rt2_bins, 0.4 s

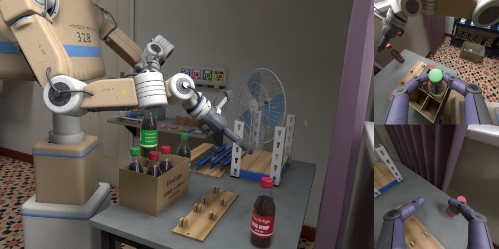R 613 -290 242, 76 21 -62, 26 -97 0, 48, tips 0 -32 146, 0 32 146. L 328 -122 315, 10 -76 -64, -99 -13 0, 23, tips 0 19 145, 0 -21 146. Base. Camera 498 -1084 471, -5 97 -22, 100 6 5

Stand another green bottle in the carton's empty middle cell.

0 128 128 128 128 128 128 159 128 128 128 128 128 128 127 127 120 129 130 128 239 128 128 128 128 128 128 128 128 128
